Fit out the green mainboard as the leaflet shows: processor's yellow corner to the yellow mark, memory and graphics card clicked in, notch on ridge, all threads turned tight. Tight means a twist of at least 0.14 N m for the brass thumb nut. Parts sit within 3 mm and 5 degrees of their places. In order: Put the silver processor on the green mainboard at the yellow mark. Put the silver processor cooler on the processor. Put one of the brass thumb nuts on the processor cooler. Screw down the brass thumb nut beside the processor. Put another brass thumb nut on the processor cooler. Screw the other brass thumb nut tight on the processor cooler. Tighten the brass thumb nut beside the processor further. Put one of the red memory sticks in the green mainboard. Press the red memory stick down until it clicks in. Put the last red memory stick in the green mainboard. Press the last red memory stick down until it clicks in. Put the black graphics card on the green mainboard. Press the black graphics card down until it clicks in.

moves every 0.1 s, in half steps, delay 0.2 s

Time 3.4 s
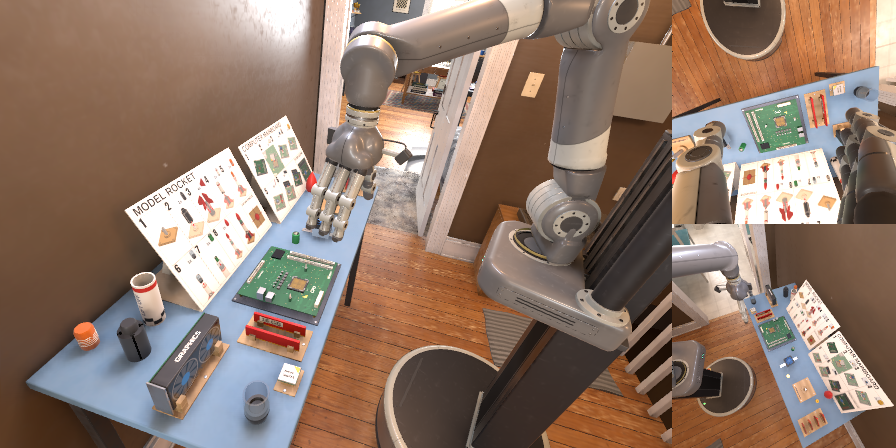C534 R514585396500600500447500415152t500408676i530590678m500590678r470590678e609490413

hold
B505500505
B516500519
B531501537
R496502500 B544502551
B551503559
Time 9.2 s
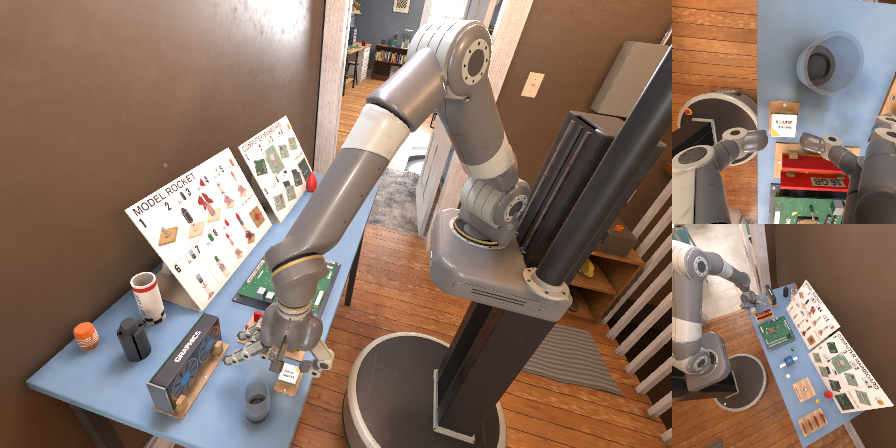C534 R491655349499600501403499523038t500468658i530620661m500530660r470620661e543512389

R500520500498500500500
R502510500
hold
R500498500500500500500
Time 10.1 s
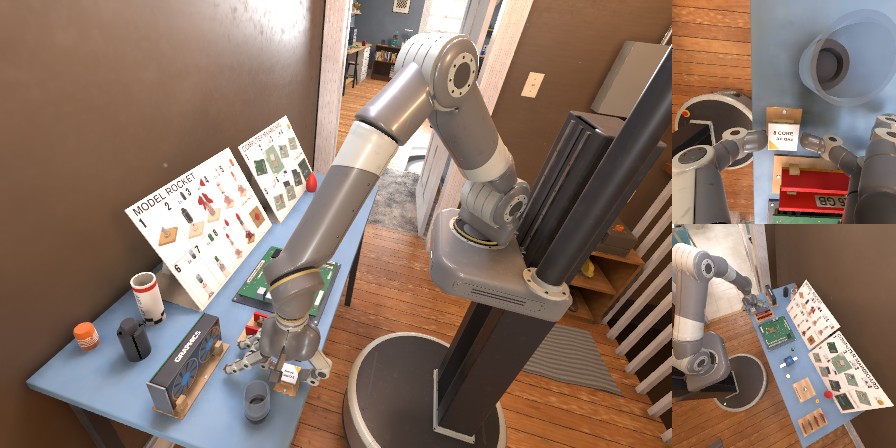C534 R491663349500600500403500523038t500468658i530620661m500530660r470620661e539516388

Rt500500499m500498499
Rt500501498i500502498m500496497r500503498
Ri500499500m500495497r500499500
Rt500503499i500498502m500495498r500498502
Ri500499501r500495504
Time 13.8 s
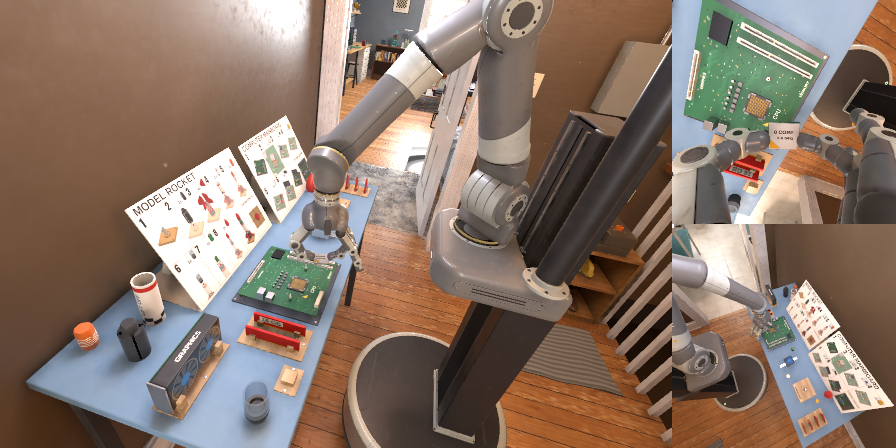C534 R503637414500600499599500513032t500471658i530595676m500526660r470598675e566494406

R501570510502522502500e441542460
R500546502e464528482
R502522500500500502500e482514498
R500506502e496504500
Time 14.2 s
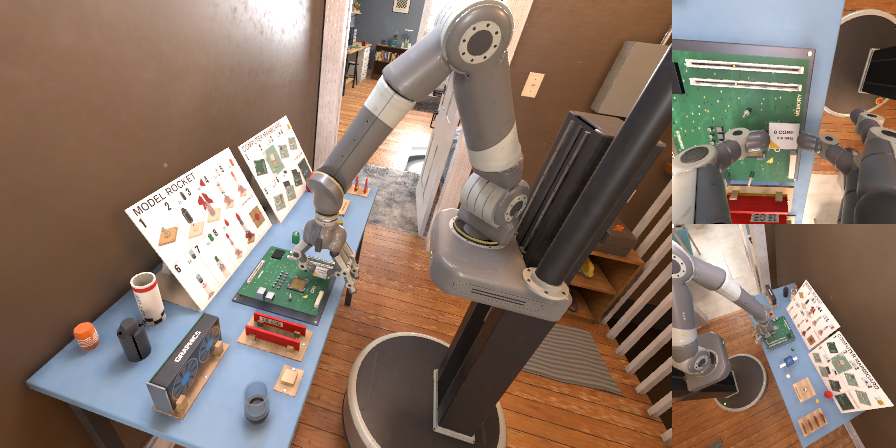C534 R504656420501600500597499475032t500471658i530595676m500526660r470598675e552503399

hold
hold
hold
R498504500496500496500
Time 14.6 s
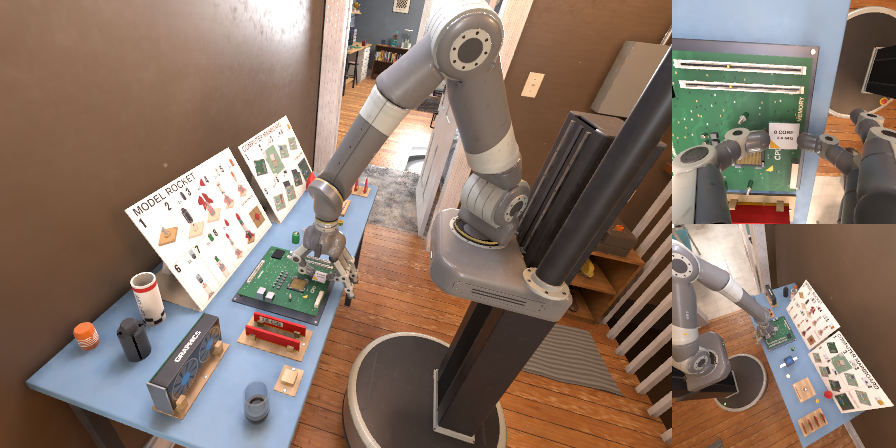C534 R504659420500600500597500474032t500471658i530595676m500526660r470598675e549504398

R496508502493500493500
R494510503
R498508500498500498500
R500506500
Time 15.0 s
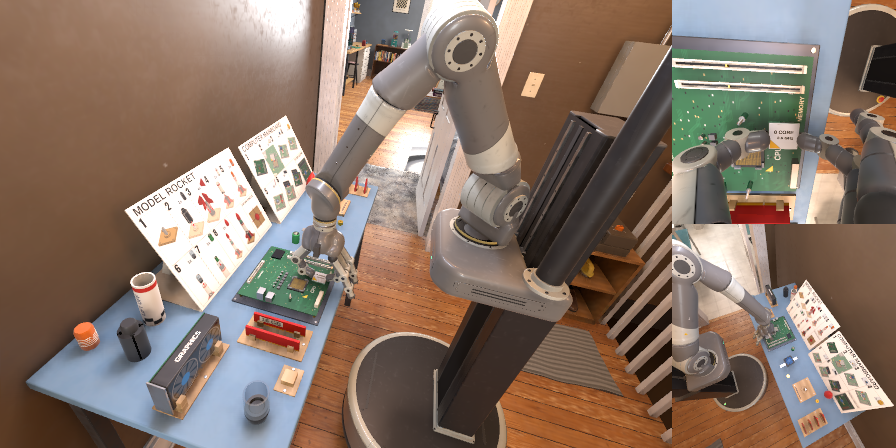C534 R504660421503600498597497474032t500471658i530595676m500526660r470598675e547505399

R500504502
hold
hold
R500500500
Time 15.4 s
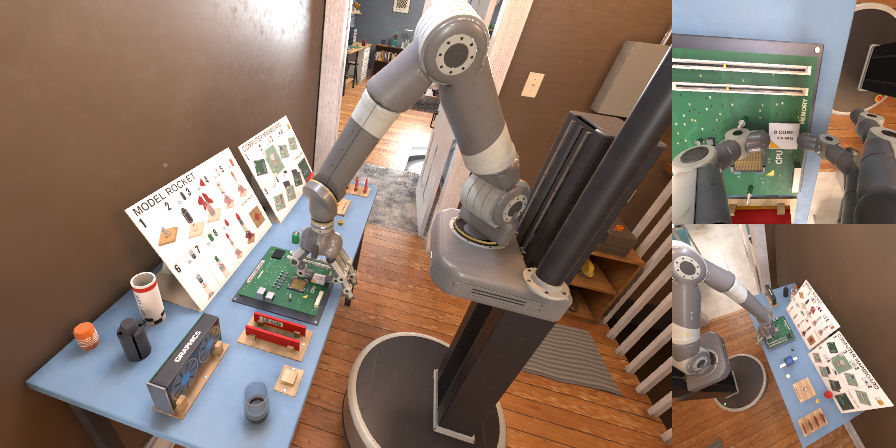C534 R504661421503600497597496474032t500471658i530595676m500526660r470598675e545507400

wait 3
Rt500503499m500496498
Rt500499500m500499500
Rt500498500m500502500
Rt500497500m500503500
Rt500495500i500504498m500506500r500503498
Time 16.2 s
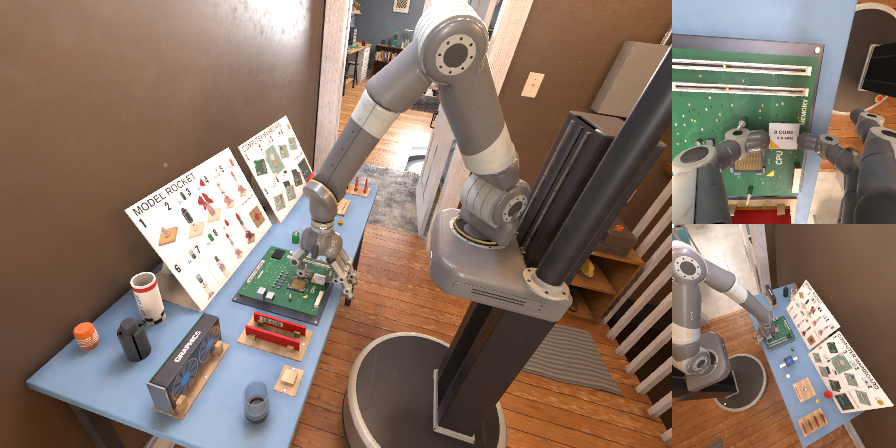C534 R504661421503600497597496475032t500471658i530595676m500526660r470598675e545507400

Rt500494500i500515492m500506500r500514491
Rt500496500i500520489r500520487
Ri500520488r500519487
Ri500515489r500514490
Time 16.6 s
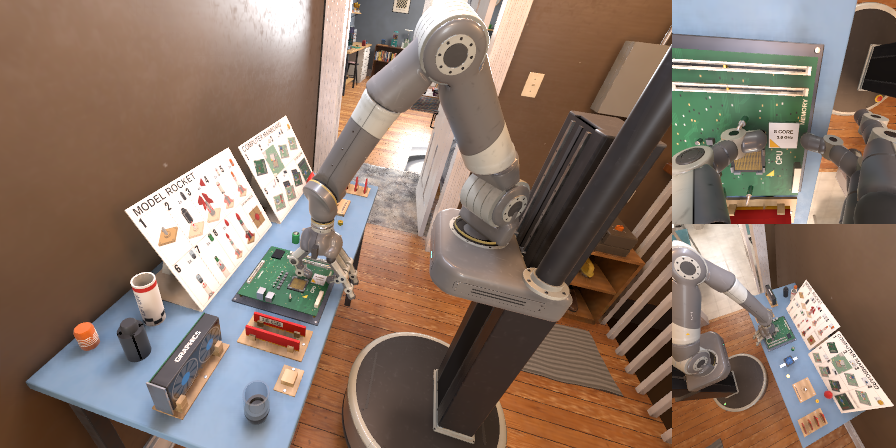C534 R504661421503600497597496475042t500466658i530603672m500532660r470605671e545507400

Ri500510492r500508493
Ri500506494r500505496
Ri500504496
hold
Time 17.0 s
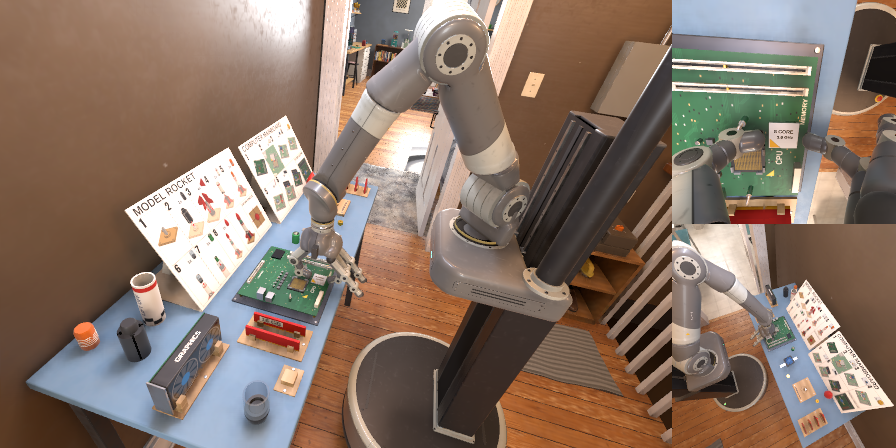C534 R504661421503600497597496475045t500465658i530622660m500533660r470622659e545507400

hold
R500494500
R500484500
R500480500500490500500
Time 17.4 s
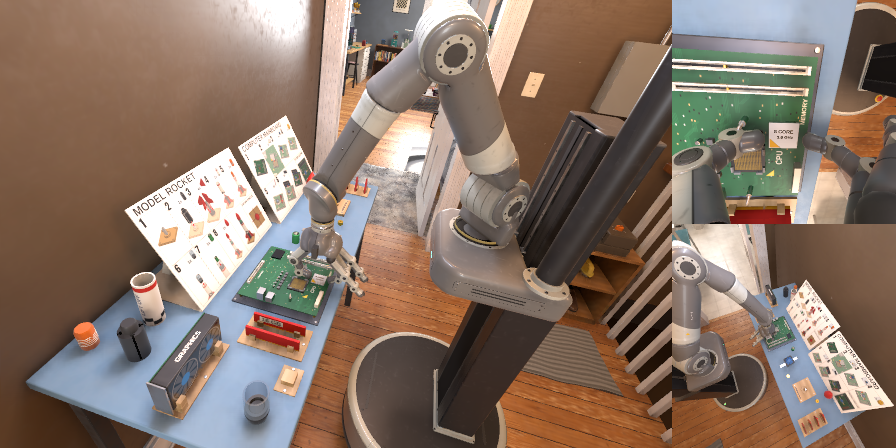C534 R504661421503600497597496475045t500464658i530624657m500533660r470624657e545507400

R500484500500474500500
R500490500502458500500
R500494500502448500500
R500494500500442502500
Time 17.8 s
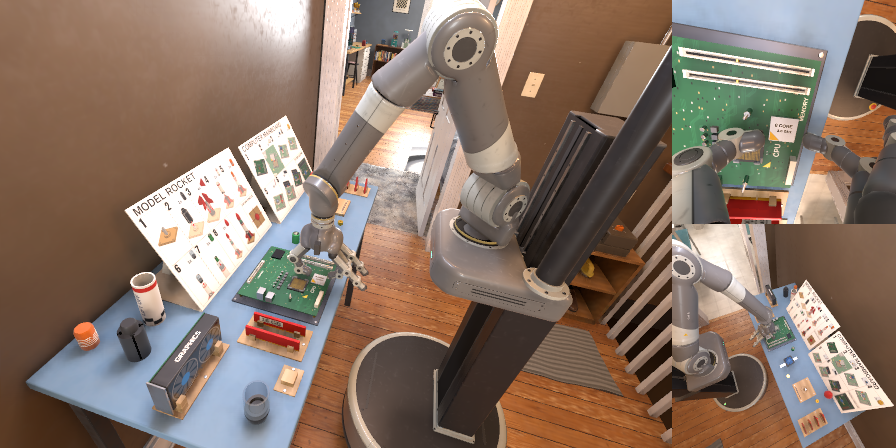C534 R504657421504600497599496488045t500464658i530624657m500533660r470624657e548504400

R500494500500440502500
R500494500500440502500
R500494500500440502500
R500494502500442502500
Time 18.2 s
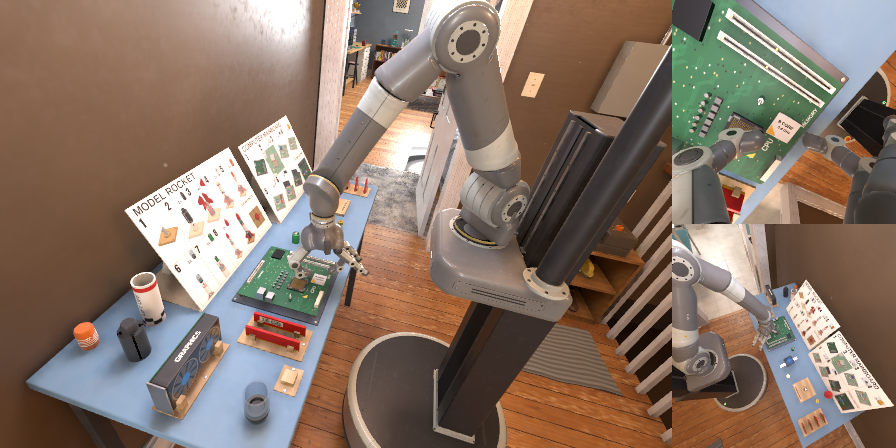C534 R504656421503600500594497533045t500464658i530624657m500533660r470624657e550503403

R500494500498442500500
R500494500498442500500
R500494500500442502500
R502494500500444502500
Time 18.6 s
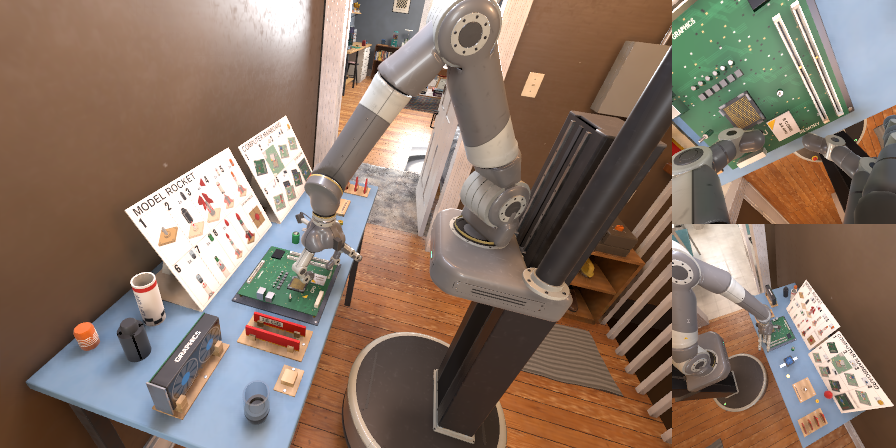C534 R503655421502600500570498572045t500464658i530624657m500533660r470624657e551501408

R500494500498448500500
R498496500498460500500
R500496500498474500500
R502496500500486500500
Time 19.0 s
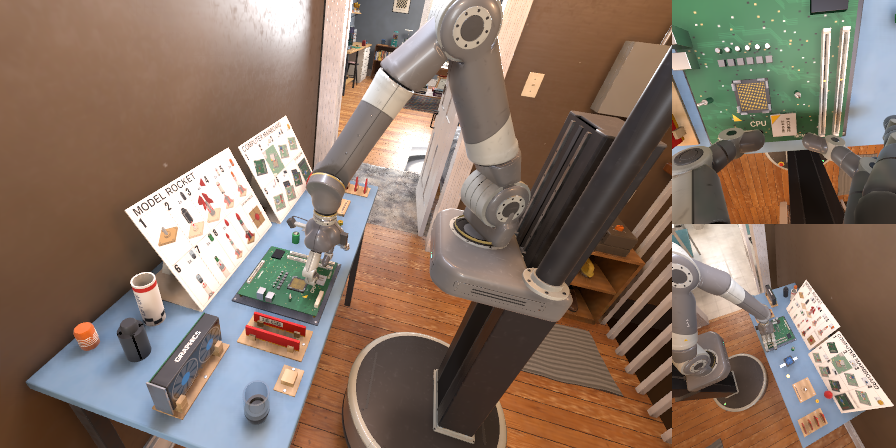C534 R504654421501600500535499594045t500464658i530624657m500533660r470624657e553500412

R500498500500494500500
hold
hold
hold
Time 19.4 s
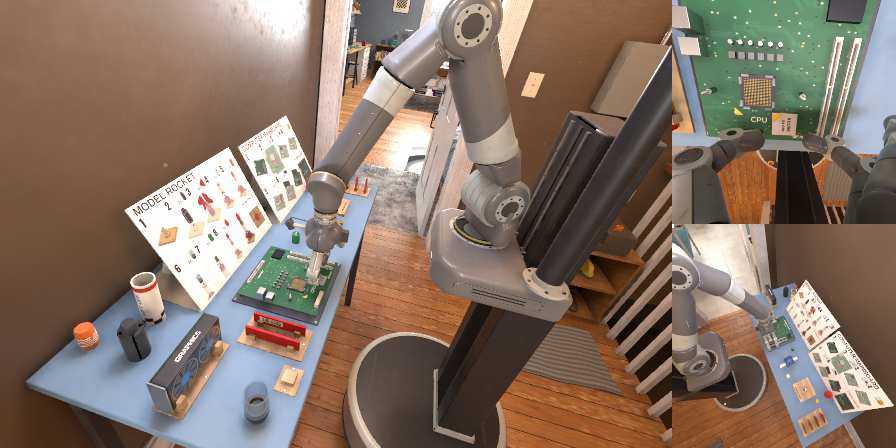C534 R504653421501600500525500597045t500464658i530624657m500533660r470624657e553499413

hold
R500508502t500499501m500498499
R500518502502500500500t500501500i500498503m500495498r500498501
R498528502504500500500t500499501i500501500m500498500r500500499
R500532500506502499500t500502499i500498502m500496499r500499500
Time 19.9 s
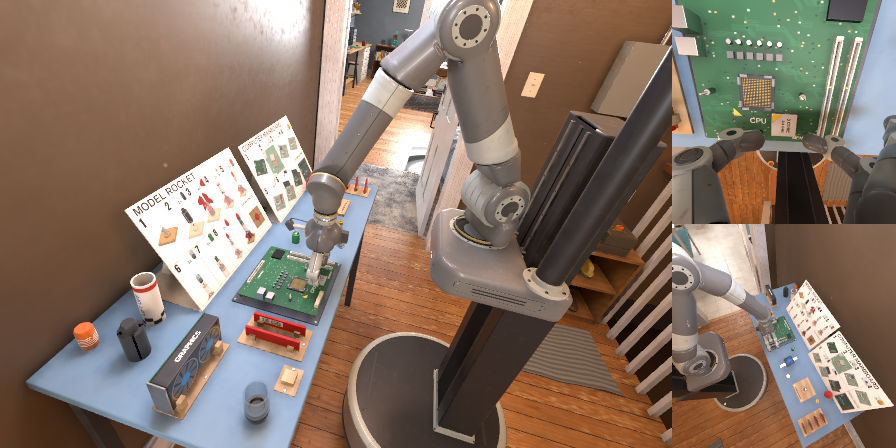C534 R504654421501600500525499597045t500464658i530624657m500532660r470624657e553499413

R500526500t500502500i500501499m500502501r500502498
R502518500502500500500t500501500i500499500m500499500r500501500
R500510500t500501500i500502499m500502501r500502499
hold
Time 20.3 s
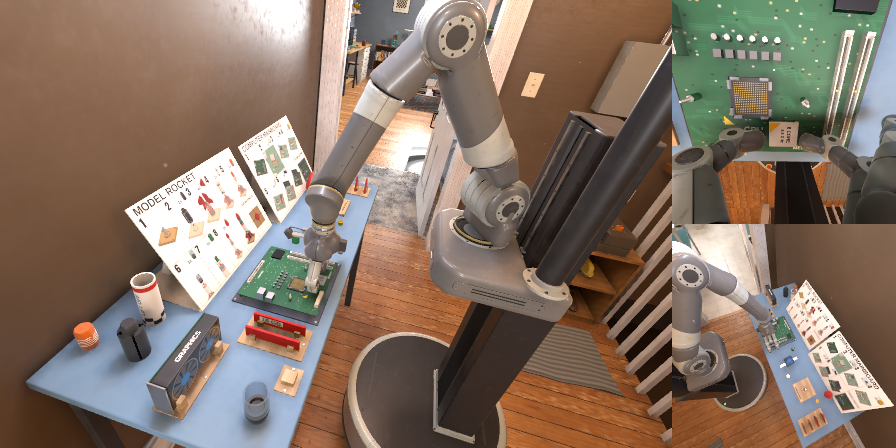C534 R503660421501600503526496597041t500465658i530624658m500530660r470624657e547503411

hold
Rm500501500
Rt500506500m500496500
Rm500495500
Rt500506500m500495500
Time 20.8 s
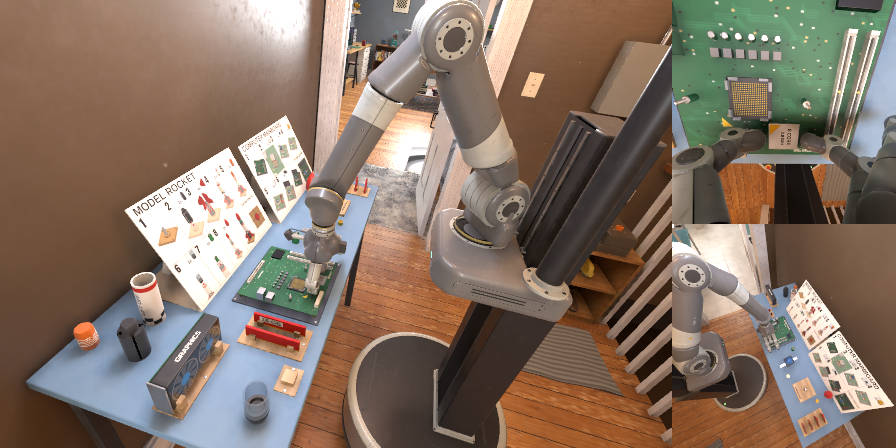C534 R503661421501600504526496597042t500466658i530625657m500531660r470625657e546504410

Rt500504500m500495500
Rt500503500m500495500
Rt500499499m500498499
Rt500501498i500496503m500495497r500498502
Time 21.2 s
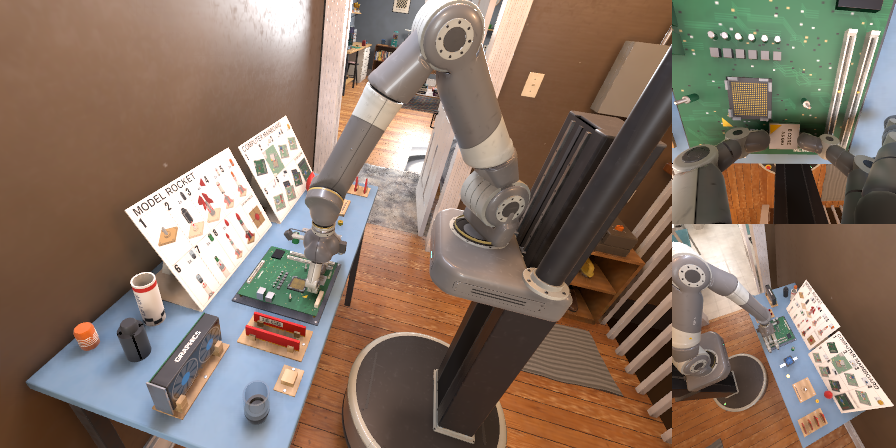C534 R503661421501600504526496597032t500471658i530625657m500526660r470625657e546504410

Rt500503498i500493506m500492496r500493506
Rt500504498i500493506r500490508
Rt500506498i500492506m500492497r500491507
Ri500492506r500492506
Ri500492506r500492505
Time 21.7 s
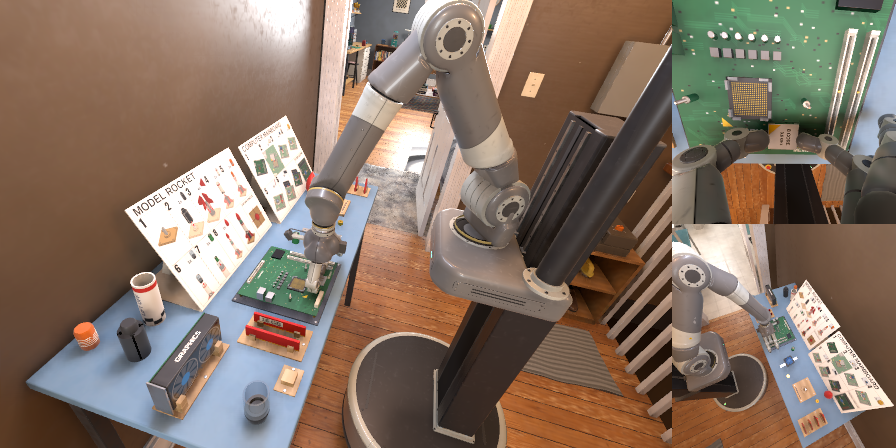C534 R503661421501600504526496597032t500470658i530619661m500525660r470619662e546504410

Ri500492505r500492505
R500498502i500492505m500491497r500492505
R500488502500498500500i500492505r500492505
R502478500500494500500i500492505r500492505
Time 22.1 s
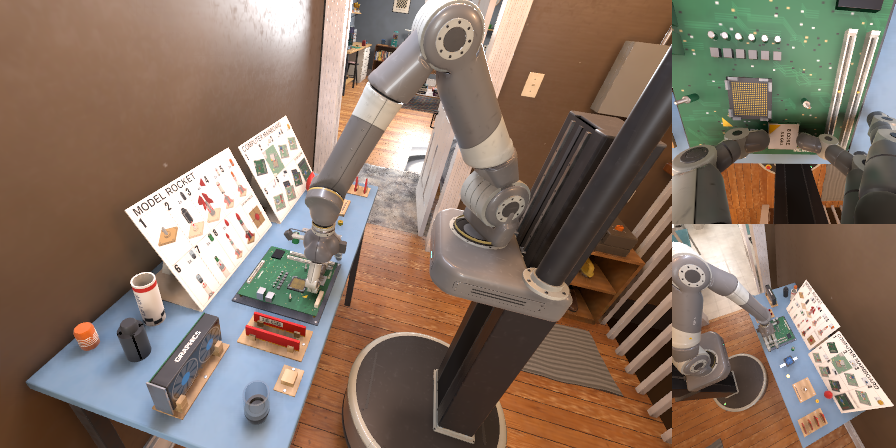C534 R503661421501600504526496597032t500470658i530610668m500525660r470609669e546504410

R502472500502480500500i500492504r500493504
R498470500502466500500
R496468498502452500500i500495502
R494468497502442500500i500496502e527482521
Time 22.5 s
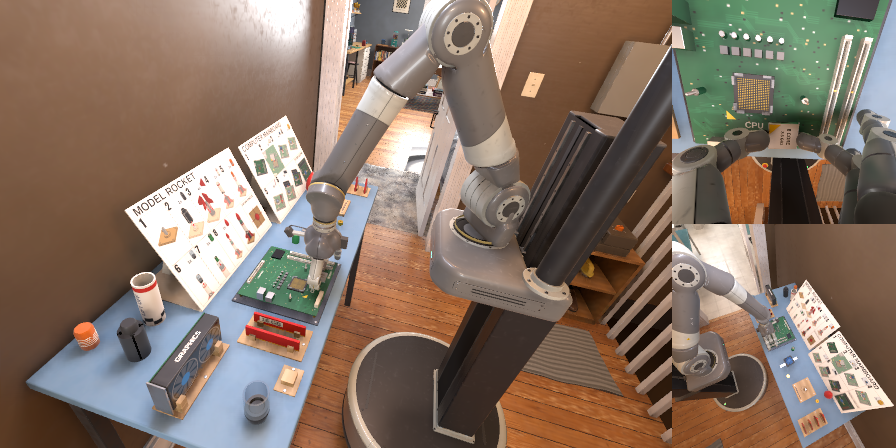C534 R504657421501600504518496598032t500470658i530601674m500525661r470600674e550501411

R489472493502440500500
R483476492502440500500
R477482489502438500500
R472488487502438500500
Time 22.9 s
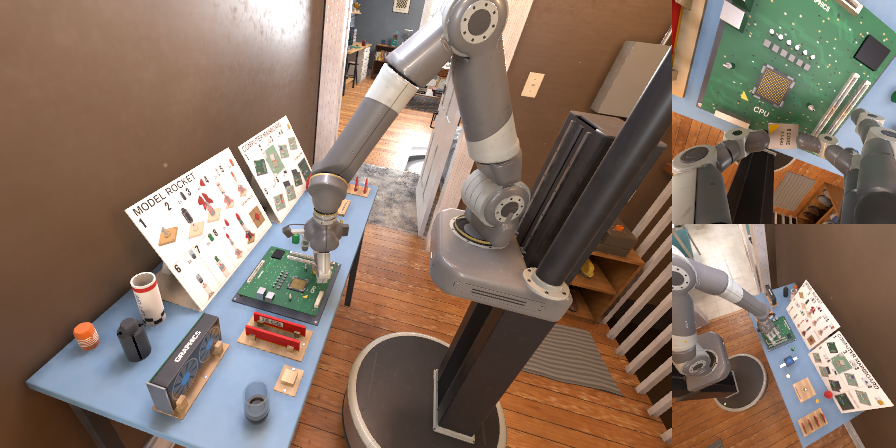C534 R503651420499600506483494598032t500470658i530596676m500525661r470598675e556498414

R472496487500440502500
R470502487500440502500
R472506487502440502500
R472510487500440502500
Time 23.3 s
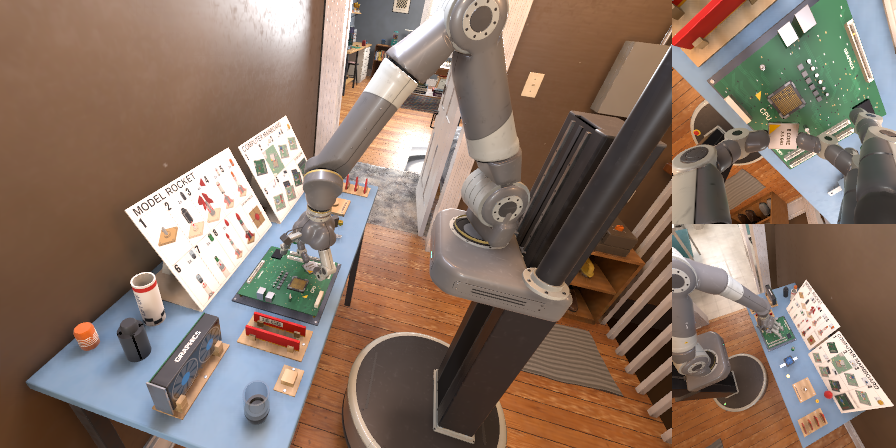C534 R496648417495600506435492575032t500470658i530594677m500525661r470598675e556497417

R479520488500444502500
R485530494500452502500
R492534497500472502500
R496532500500490502500
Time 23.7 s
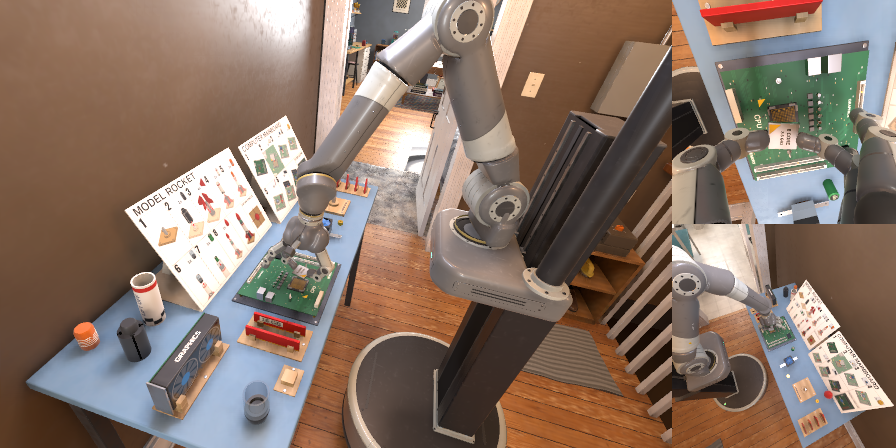C534 R491650415492600504408491538032t500470658i530594677m500525661r470598675e551500420

R500520500
hold
hold
hold
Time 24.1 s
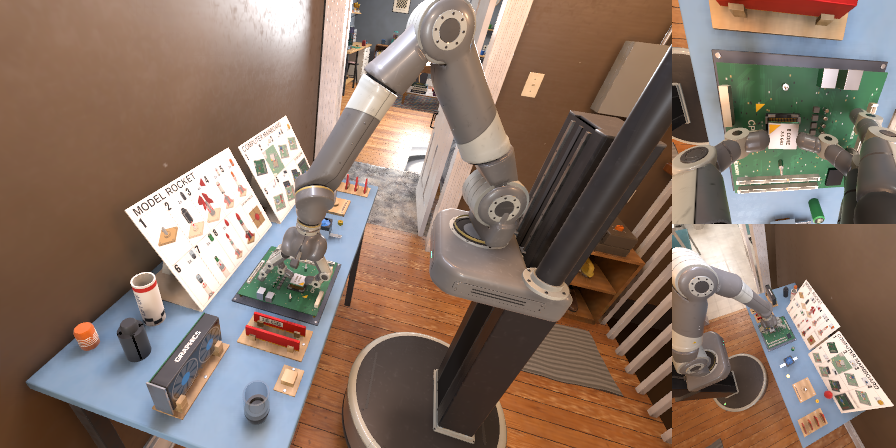C534 R489657414491600503404490525032t500470658i530594677m500525661r470598675e546503421

hold
R500504500
R500508500
R500508500
R500508498502500500500
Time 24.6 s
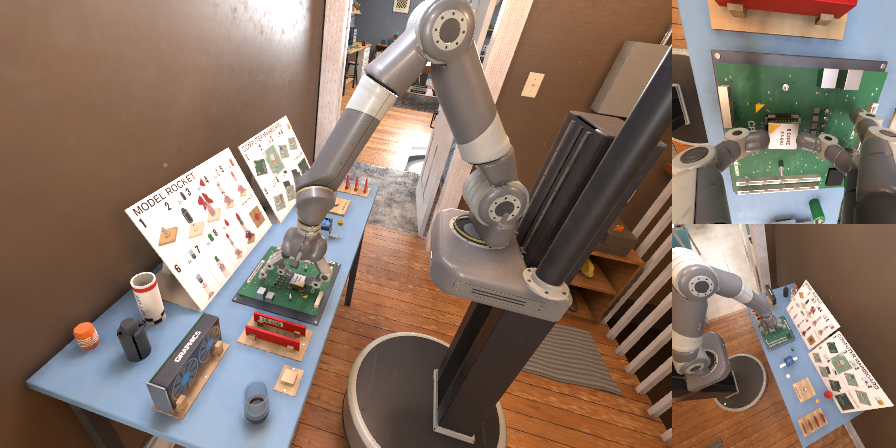C534 R489657414490599503404490526032t500470658i530594677m500525661r470598675e546504421

R500508498
R500506500
hold
hold
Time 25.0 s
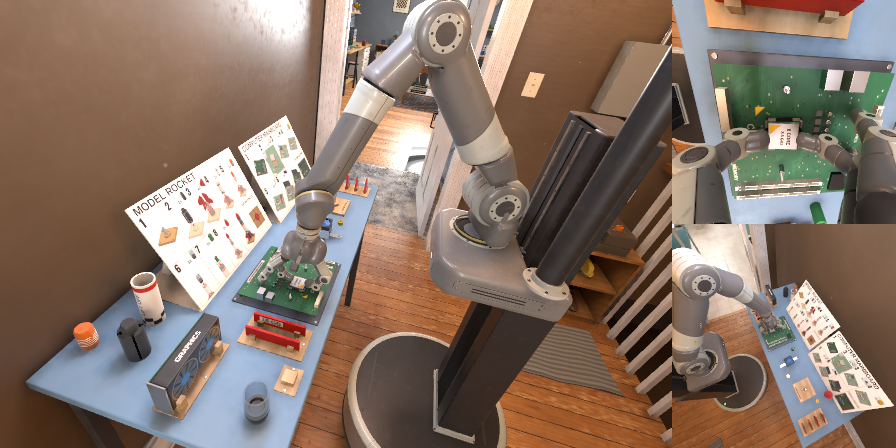C534 R489659414491599504404490526032t500471658i530594677m500525661r470598675e544505419

R500500500
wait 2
Rt500503499m500495498
Rt500500499m500499500
Rt500498500m500502500
Rt500497500m500503500
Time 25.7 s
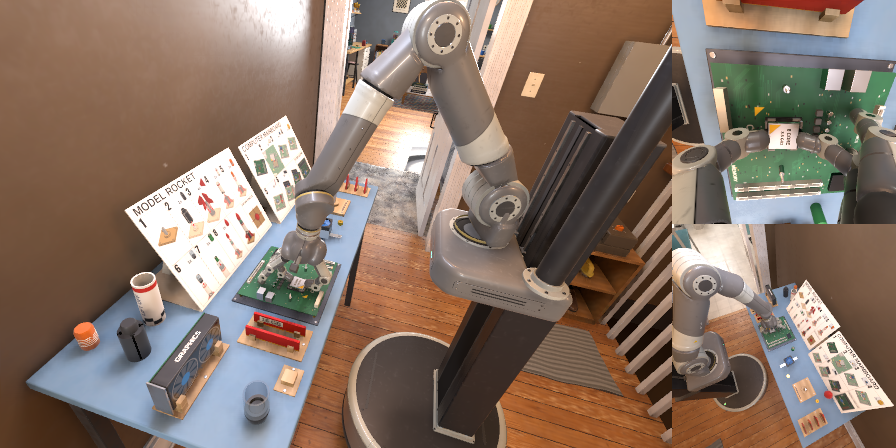C534 R489660414491599504404490526032t500471658i530594677m500525661r470598675e544505419

Rt500496500m500504500
Rt500498500i500515492m500504500r500513492
Ri500517491m500502499r500519488
Ri500517490r500520487
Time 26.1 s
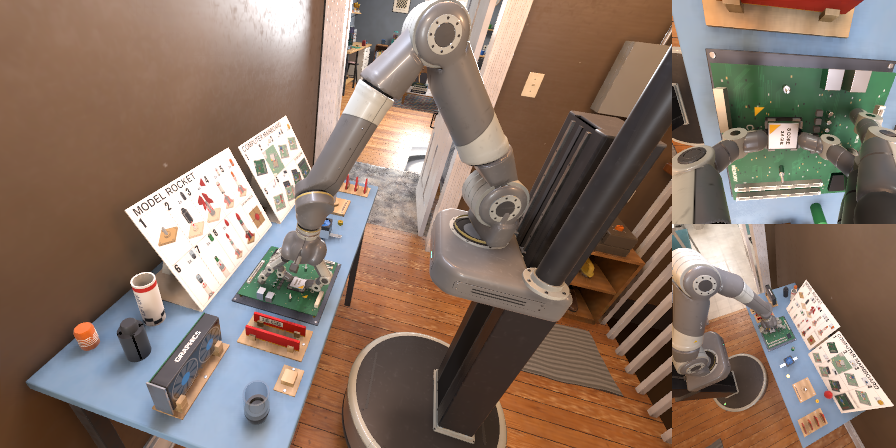C534 R489660414491599504404490526037t500468658i530595677m500528661r470598675e544505419

Rt500501500i500516489r500515489
Ri500514489r500509493
R500496500r500505496
R500486500i500506495
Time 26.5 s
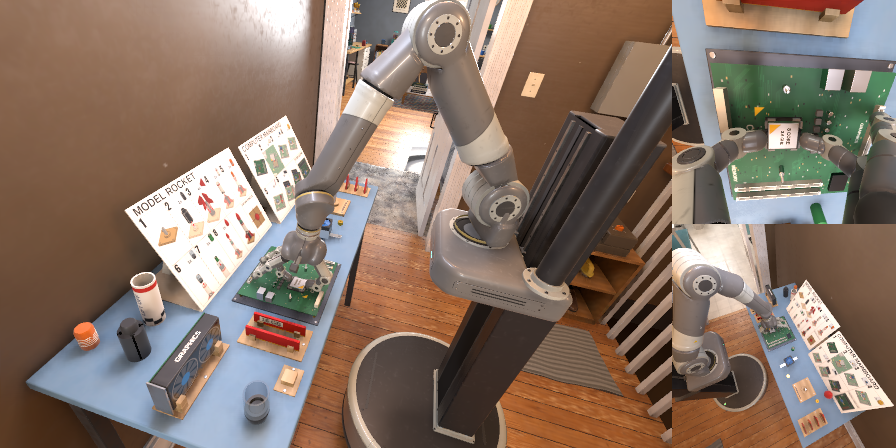C534 R489660414491599504404490526039t500468658i530616664m500530660r470621661e544505419

R500470500498500496500r500502498
R500452500495500489500r500502498
R498450502494500487500
R498460502495500489500r500503497
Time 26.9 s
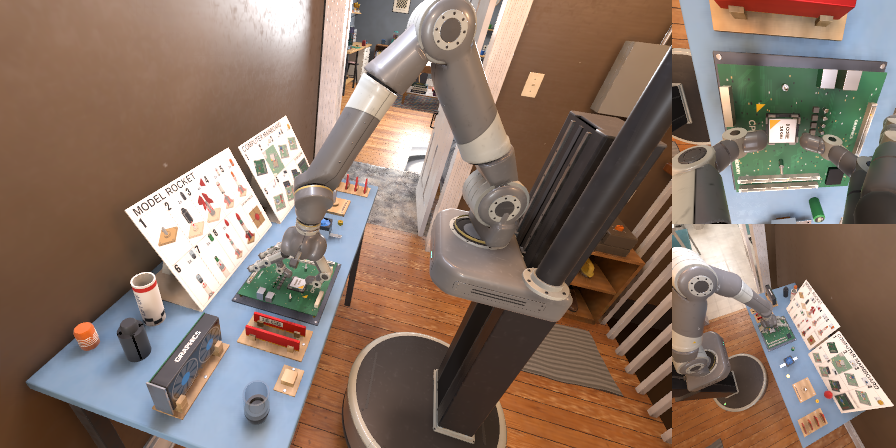C534 R489656414491600503404491526038t500468658i530625657m500530660r470623659e546503421

R500474498497500492500
hold
R500498500500500498500
Rr500504496
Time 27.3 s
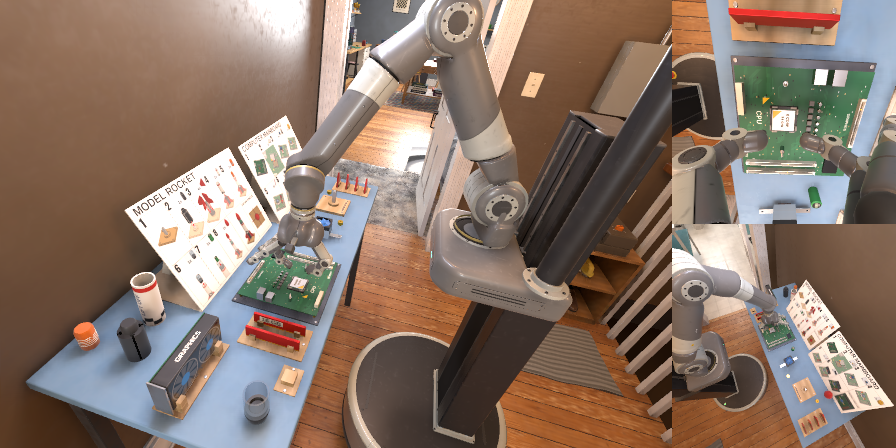C534 R489647414499600500403499526038t500468658i530625657m500530660r470622659e550501425

hold
R500500500
hold
Rt500493508m500507507
Rt500475518m500526517
Rt500453520m500547519
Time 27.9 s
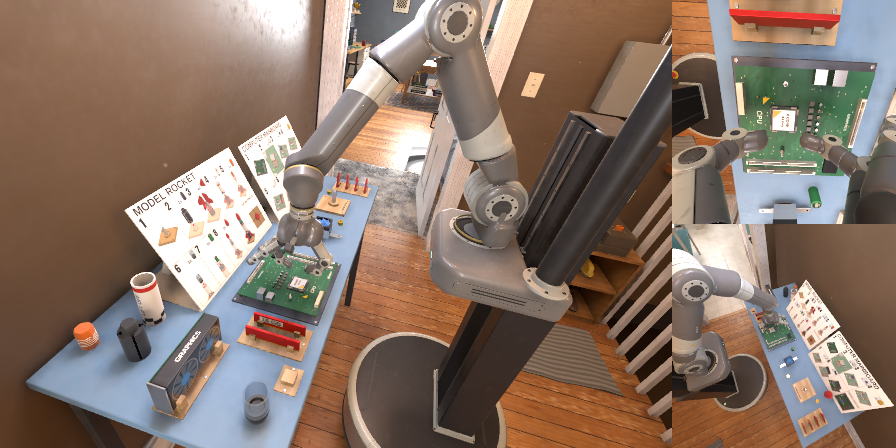C534 R489647414500600500403500526038t500468658i530625657m500530660r470622659e550501425

Rt500450512m500551511
Rt500465503m500535502
Rt500481498m500517498
Rt500490497
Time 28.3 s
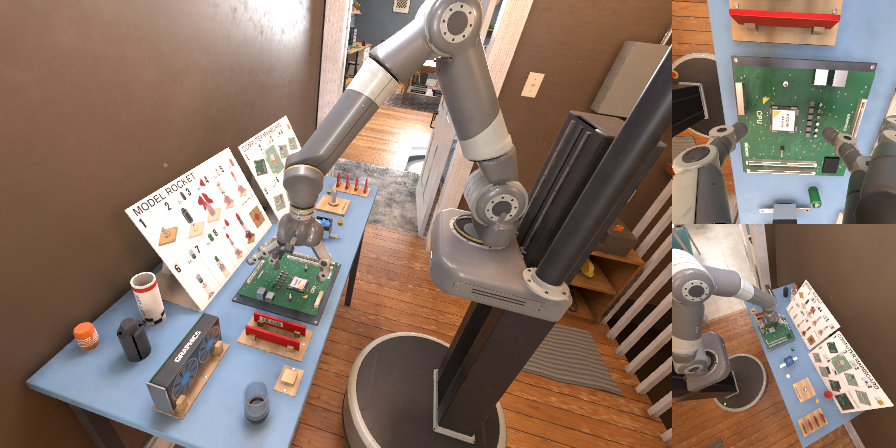C534 R489647414500600500403500526121t500429679i530625657m500574680r470622659e550501425

hold
R500496500t500501499m500496500r500503498
R500482500t500510499m500488500
R500466504500502500500t500511500
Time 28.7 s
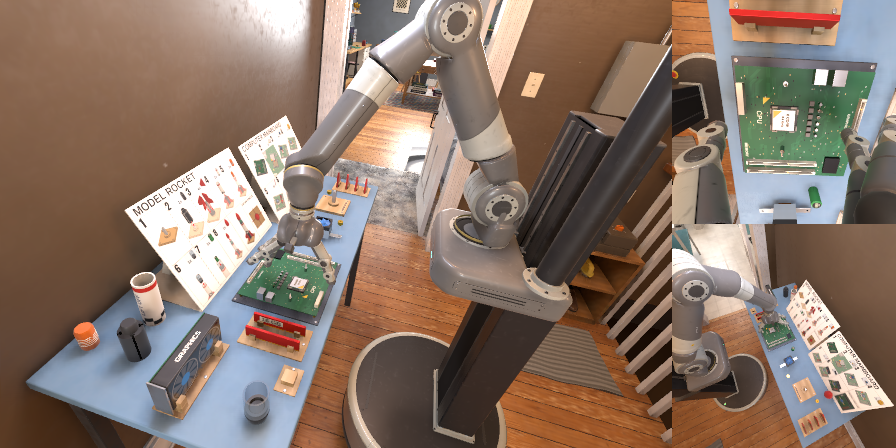C534 R489647414500600500403500526152t500409677i530625657m500590678r470622659e550501425

R507448525500510500500t500510499m500490499
R512440549500522500500t500508499m500490499
R516454573500540500500t500507500m500489500
R520476588500556500500t500506500m500488500
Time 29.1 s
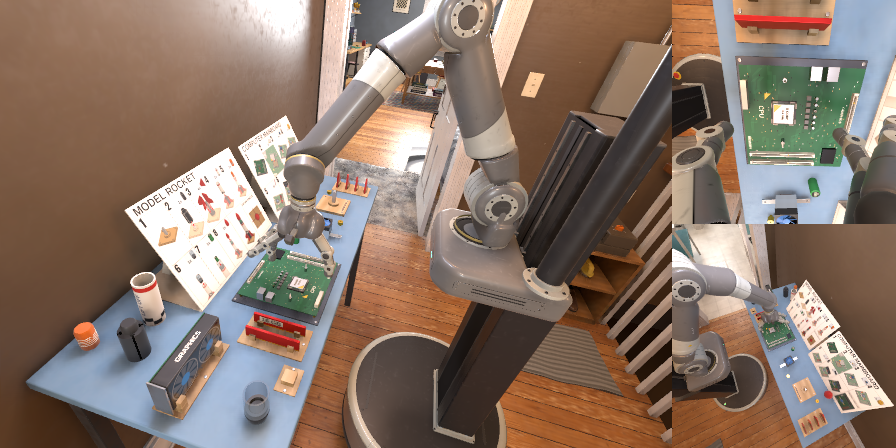C534 R490640416500600500404500529135t500420676i530625657m500578678r470624657e556498425

R521490594500564500500t500507500m500488500
R521494596502566500500t500507500m500488500
R521498596502564500500t500508499m500488500
R521500594502564500500t500508499m500488500
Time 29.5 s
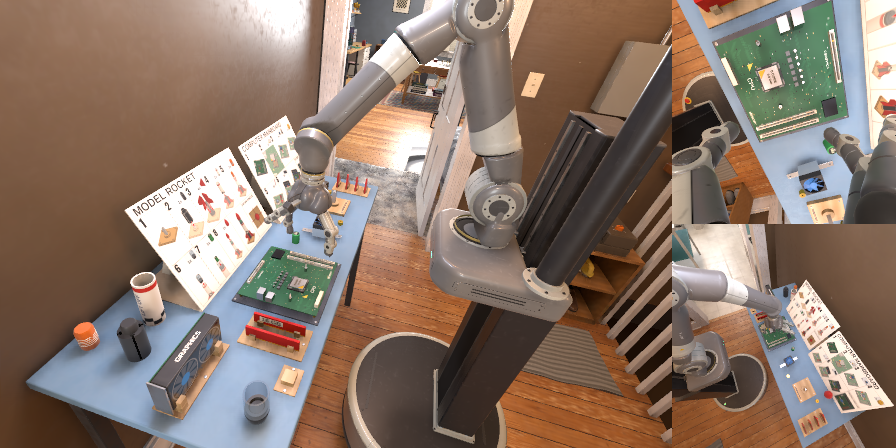C534 R494633434499600500423499564113t500427676i530625657m500564678r470625657e564494428

R523500594502566500500t500508500m500490500
R521502594502564500500t500509500m500495500
R521504594504564500500t500509500m500496500
R521508594504562500500t500510500m500498500
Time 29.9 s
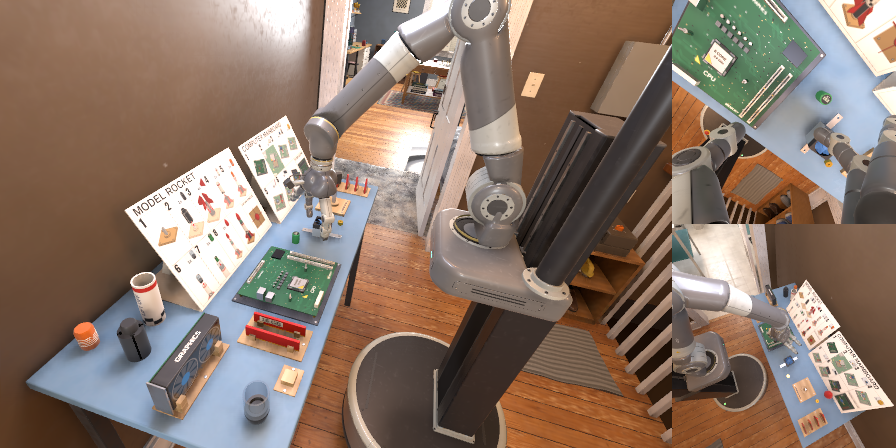C534 R498633456499600501464499593091t500436676i530625657m500550678r470625657e565494432

R520520590502552502500t500510500
R519530580502538500500t500499500m500497500
R512536551502520500500t500502500i500498502m500492499r500496504
R502536518502506500500i500500499m500499500r500500501
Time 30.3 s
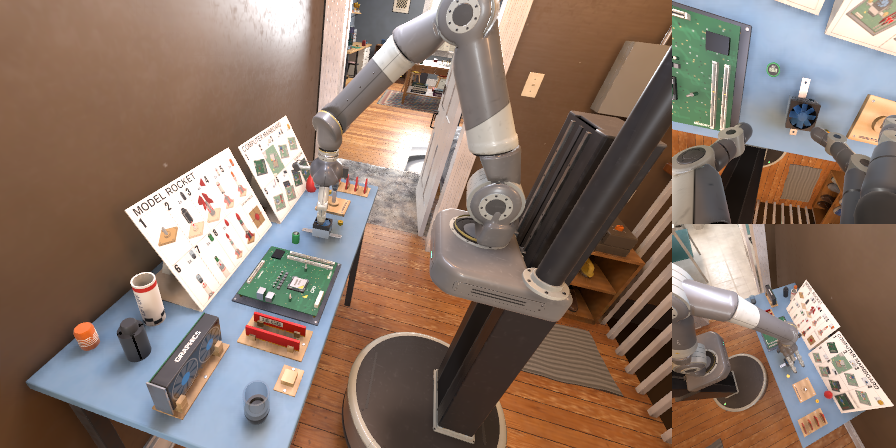C534 R503635476500600502510498600078t500446676i530625657m500547678r470625657e561496437

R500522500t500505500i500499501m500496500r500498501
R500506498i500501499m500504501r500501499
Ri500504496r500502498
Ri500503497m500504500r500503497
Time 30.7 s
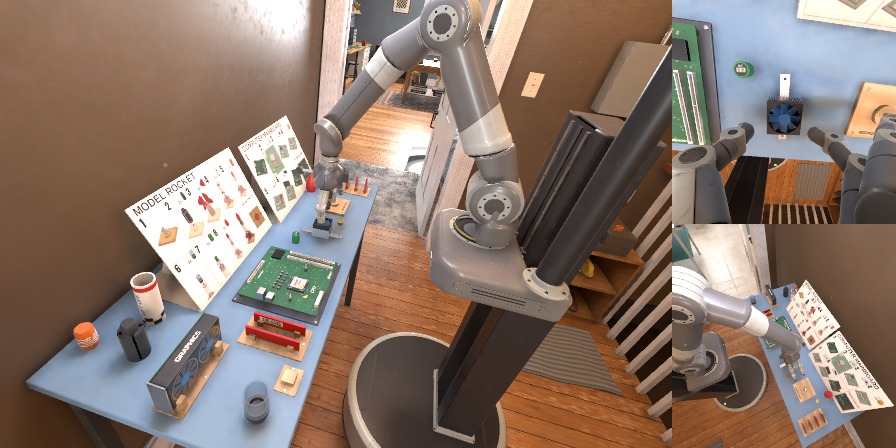C534 R504642483501600503519497598073t500448676i530622659m500543678r470623659e556500441

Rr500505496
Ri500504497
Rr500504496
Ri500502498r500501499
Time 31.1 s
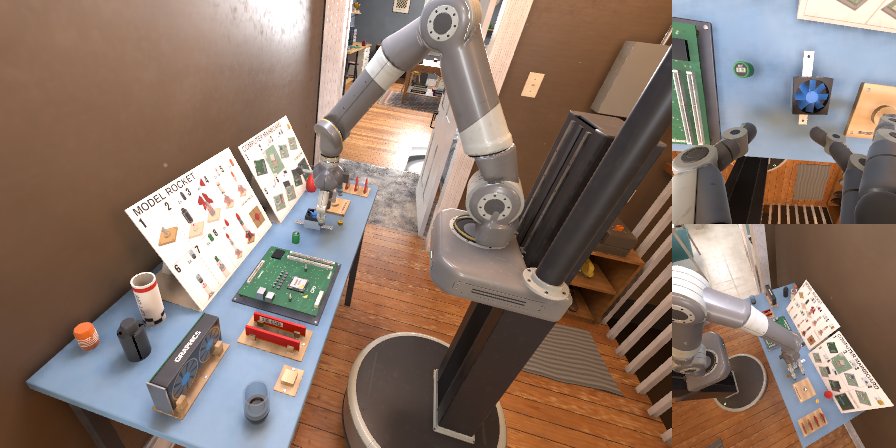C534 R504642483501600503519497598073t500450676i530622659m500546678r470621660e556499441

R498500502
R491500513
R485500526
R472500541500498500500
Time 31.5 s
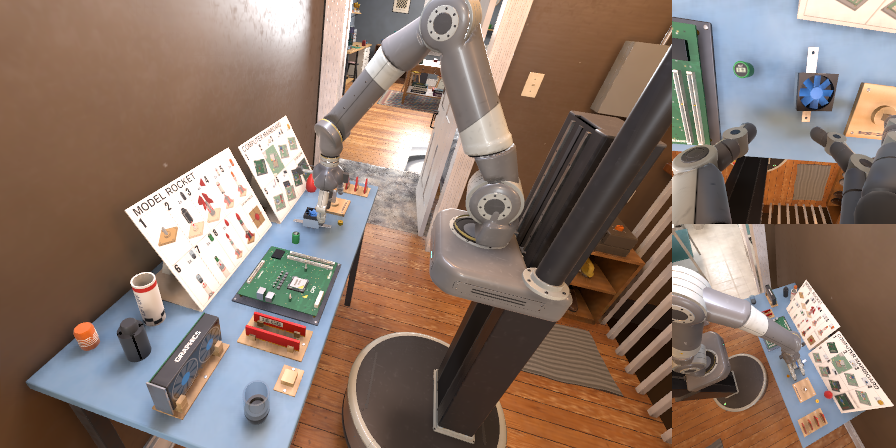C534 R504642483501600503519497598073t500450676i530625657m500547678r470625657e556500441

R465500550500494500500e482522534
R471502546
R479500532
R488500515
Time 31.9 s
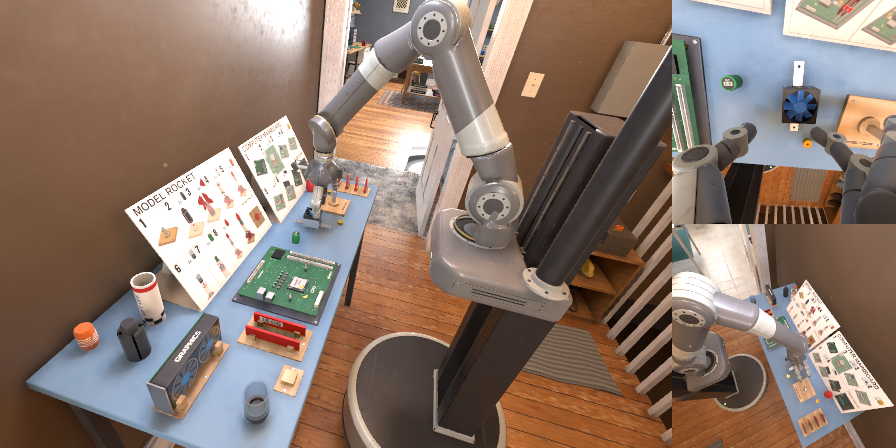C534 R498642491501600503517497599073t500450676i530625657m500547678r470625657e552503446

hold
hold
hold
hold
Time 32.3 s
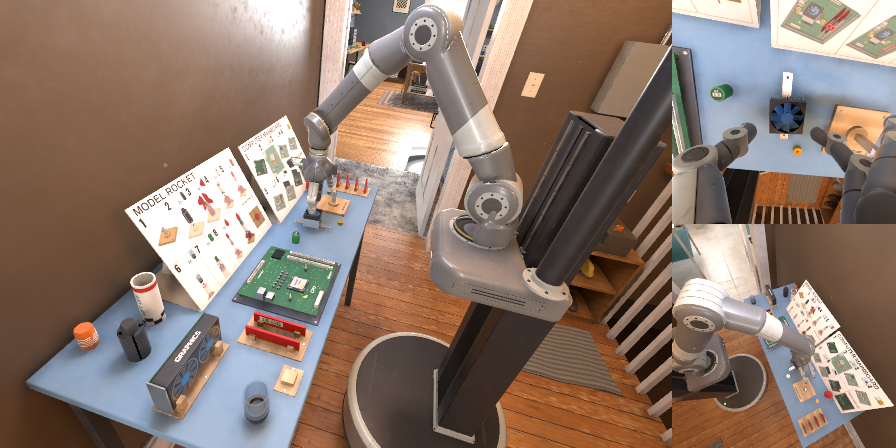C534 R495642496501600503516497599073t500450676i530625657m500547678r470625657e551505449

R498512504
R495526509
R493544511
R495552509
